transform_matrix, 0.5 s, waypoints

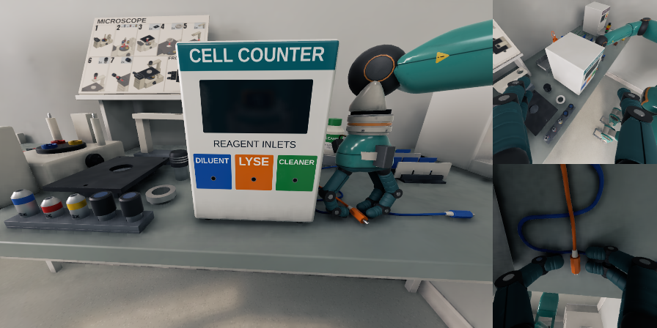R 474 -178 2, -9 -2 -100, 20 -98 0, 28, tips 0 -23 129, 12 22 131, -12 22 131. L 381 260 415, 46 -67 -58, -82 -57 0, 126, tips 0 75 145, 12 -74 147, -12 -74 147. Base. Camera 192 4 198, 94 5 -33, 5 -100 0
right matrix: 0.976 0.198 -0.087 0.474 0.197 -0.980 -0.022 -0.178 -0.090 0.004 -0.996 0.002; gripper: 0.028; thumb: 0.000 -0.023 0.129; index: 0.012 0.022 0.131; middle: -0.012 0.022 0.131
left matrix: 0.329 -0.824 0.462 0.381 -0.480 -0.567 -0.669 0.260 0.813 -0.001 -0.582 0.415; gripper: 0.126; thumb: 0.000 0.075 0.145; index: 0.012 -0.074 0.147; middle: -0.012 -0.074 0.147
base: 0.000 0.000 0.000

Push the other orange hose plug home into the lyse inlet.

right matrix: 0.976 0.198 -0.087 0.474 0.197 -0.980 -0.022 -0.178 -0.090 0.004 -0.996 0.000; gripper: 0.029; thumb: 0.000 -0.024 0.129
